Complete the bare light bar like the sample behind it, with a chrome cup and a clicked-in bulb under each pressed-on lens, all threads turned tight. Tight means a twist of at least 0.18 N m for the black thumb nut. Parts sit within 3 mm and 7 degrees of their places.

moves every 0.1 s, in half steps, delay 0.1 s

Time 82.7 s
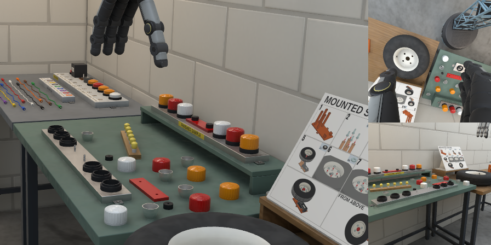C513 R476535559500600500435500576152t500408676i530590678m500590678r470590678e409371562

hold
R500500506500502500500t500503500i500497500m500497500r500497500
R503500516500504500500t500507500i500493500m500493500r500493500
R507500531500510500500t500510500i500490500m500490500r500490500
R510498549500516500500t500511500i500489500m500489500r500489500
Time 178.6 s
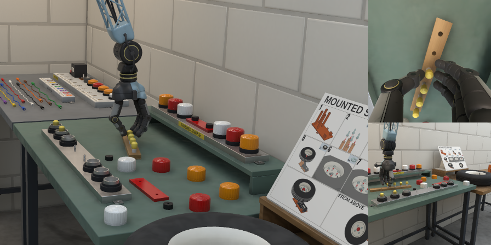C513 R457632769505600503591495541018t500478676i530519678m500520678r470520678e411459740

R501480498t500506498i500498499m500497499r500498499
R498464499t500510496i500496498m500494497r500496498
R491452495
R476440488t500509497i500496499m500492497r500496499
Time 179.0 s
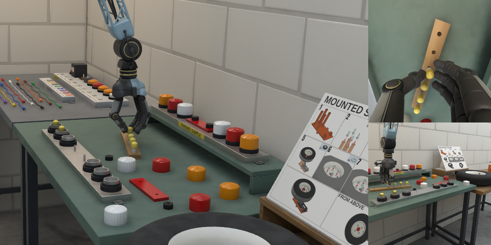C513 R457628769505600503591494541016t500481675i530517677m500520678r470517677e411454740

R459438477m500490497
R437448466i500498500
R421462457497498501500m500489497r500499500
R414478454i500499500r500499500
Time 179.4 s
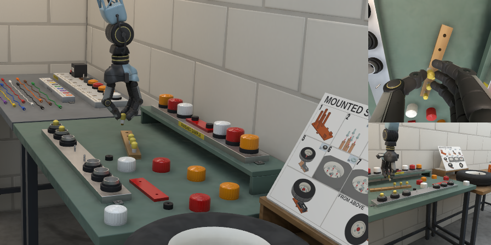C513 R448615764505600503591494541015t500483675i530513676m500521678r470513676e409439738

R412490454i500499500
R411498451500498500500
R414500452
R419502456497498501500
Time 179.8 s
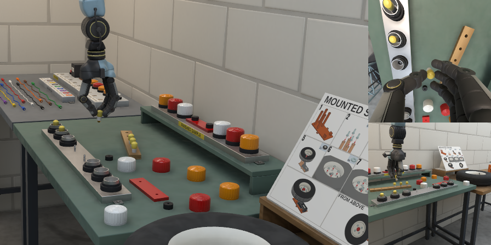C513 R429612754505600503591494542015t500483675i530512676m500521679r470513676e408430736

R427502460t500506498
R435504467
R448508471t500505498
R466516481i500501500
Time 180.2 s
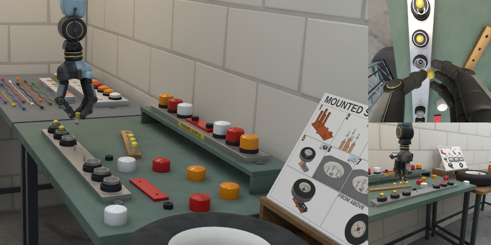C513 R411612744505600502590494543015t500482675i530512676m500520679r470512676e409428735

R480524490t500505499r500501501e522524496
R491522495e522524496
R499516497e513516498
R502508501m500491497e506508500
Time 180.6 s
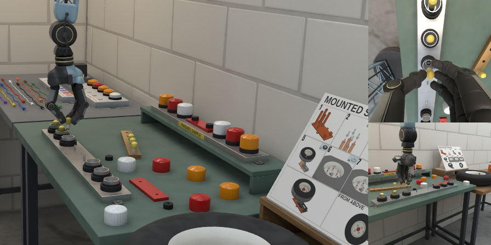C513 R407617742505600502590495543015t500482675i530513676m500520679r470513677e412432735

Rt500504499i500501501m500492498e502504501
Rt500503499m500493498r500501500
Rt500502499i500502501m500494498
Rt500501499r500502500
